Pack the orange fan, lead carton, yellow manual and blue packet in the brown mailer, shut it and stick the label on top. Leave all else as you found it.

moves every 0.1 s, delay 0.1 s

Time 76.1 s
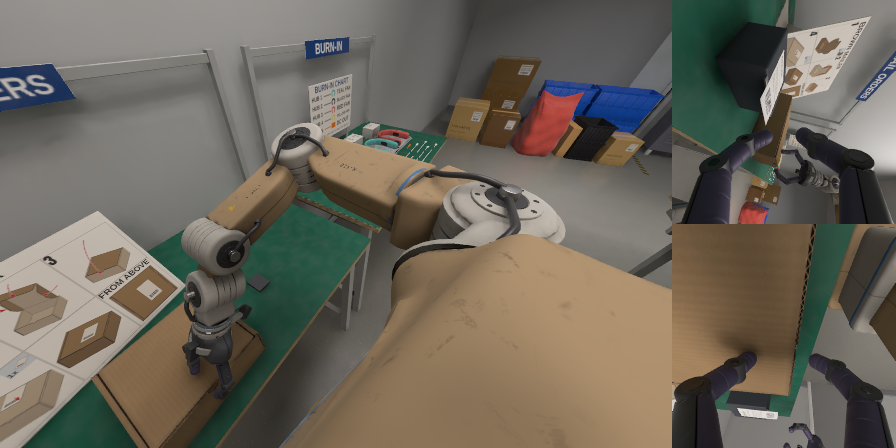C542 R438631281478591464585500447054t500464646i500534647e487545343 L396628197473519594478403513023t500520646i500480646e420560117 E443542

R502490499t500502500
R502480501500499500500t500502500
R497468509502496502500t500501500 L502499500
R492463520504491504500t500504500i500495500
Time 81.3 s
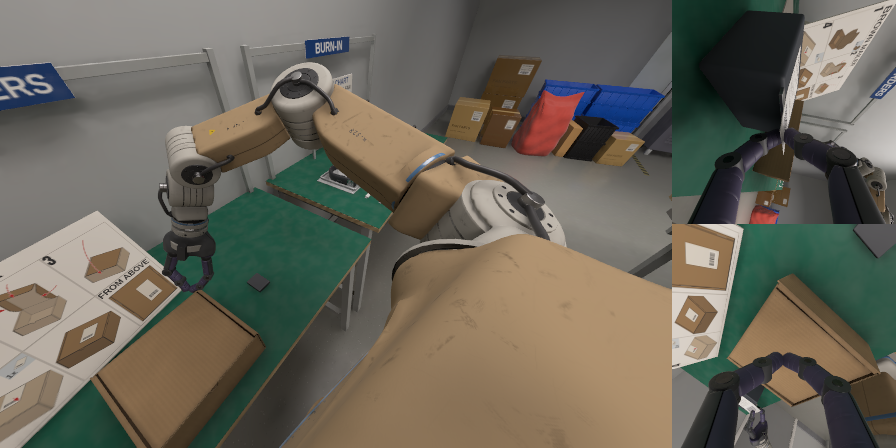C542 R419610320473592472595529506000t500492646i500505646e491524344 L391637214473519594479403514000t500506646i500494646e416572126 E443542

L509473495
L513467496500500499500
L512468512501499497500
L508473532501497495500
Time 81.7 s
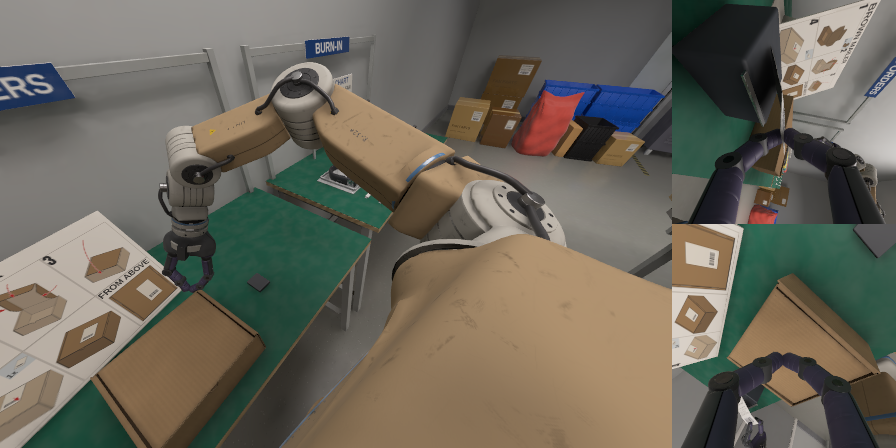C542 R419610320473592472595529506000t500492646i500505646e491524344 L395625214472520594476404514000t500506646i500494646e416563121 E443542

Rt500502499 L506479547501496494500
L506484553500497495500
L508484556500498495500
Ri500497498 L511483554499499496500
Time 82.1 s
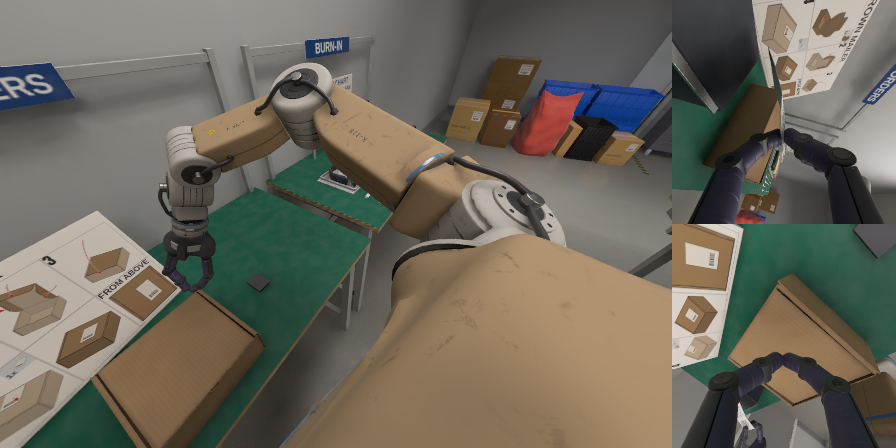C542 R419610320473592472595529506000t500492645i500505646e491524344 L396619232470521593469406512000t500506646i500494646e414566125 E443542

L515483554499499496500e485520534
L518484555498499497500
L522488554498500497500
L525493551497501497500
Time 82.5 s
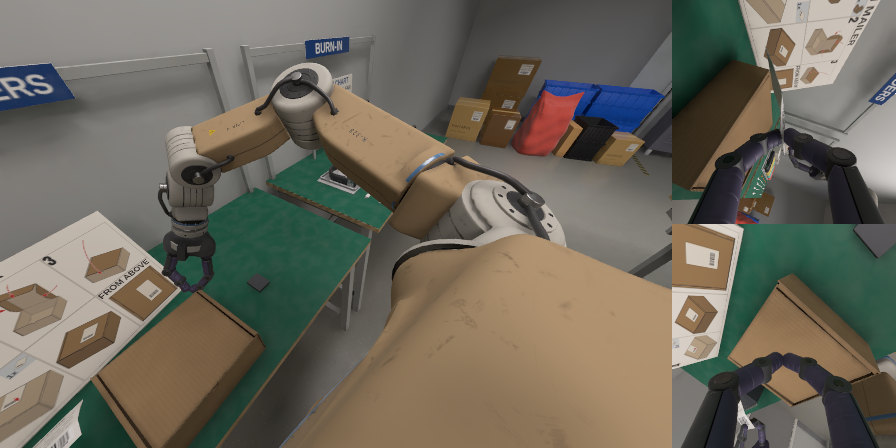C542 R419610320473592472595529506000t500492645i500505646e491524344 L402613254470525592464408513000t500506646i500494646e408575138 E443542

L529496551497502498500
L530498549496502499500e498521552
L532501549496502499500e501519555
L530502544496502500500
